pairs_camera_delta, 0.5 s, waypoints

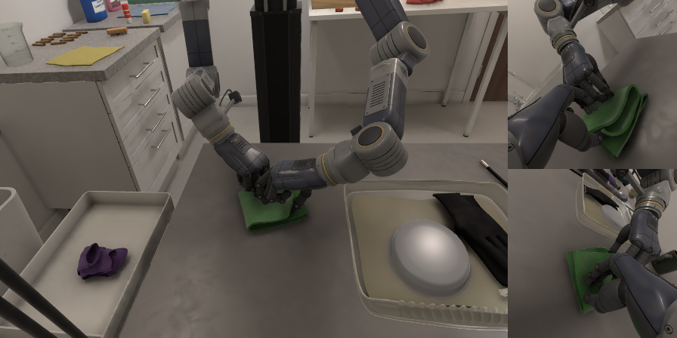R 0 43 745, 8 80 59, 85 26 -46, 10, tips 15 34 125, 24 59 126, 6 59 125, -10 40 66, -21 39 60. L 53 68 684, -24 74 63, 91 40 -12, 39, tips 15 -19 125, 24 -73 125, 7 -74 126, -10 -40 66, -22 -39 60. Base. Camera 1267, -8 -80 -60

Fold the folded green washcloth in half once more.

R: position x=+0 y=+1 z=+0 rotation rx=+0.3 ry=+0.0 rz=+0.2 grip=+4 thumb thumb_x=-1 thumb_y=-1 thumb_z=+0 index index_x=+1 index_y=+1 index_z=+0 middle middle_x=+0 middle_y=+4 middle_z=+1 ring ring_x=+0 ring_y=+0 ring_z=+1 little little_x=+1 little_y=+0 little_z=+0 | L: position x=-5 y=-6 z=-7 rotation rx=+0.1 ry=+0.1 rz=+0.1 grip=+1 thumb thumb_x=+0 thumb_y=+0 thumb_z=-1 index index_x=+1 index_y=-4 index_z=+0 middle middle_x=+0 middle_y=+0 middle_z=+0 ring ring_x=-1 ring_y=+0 ring_z=+0 little little_x=+0 little_y=+1 little_z=-1 | base forward=+0 left=+0 turn_left=+0.0
